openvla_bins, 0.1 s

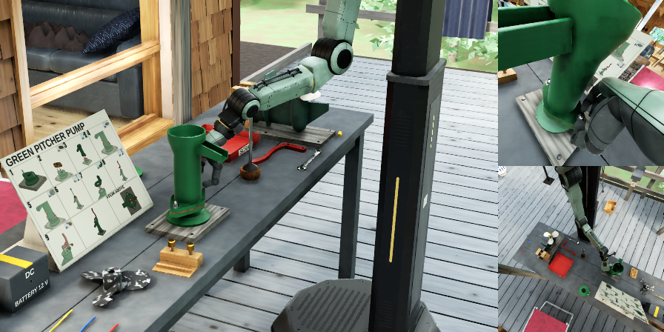R -138 61 2208, 0 99 15, -100 0 0, 10, tips 22 35 128, 24 77 130, 8 52 89, -13 48 79. Base. Camera 1761, 1 -92 -38

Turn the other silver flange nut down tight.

127 128 128 128 119 124 23 128 128 128 128 128 128 128 128 128 128 128 128 128 128 128
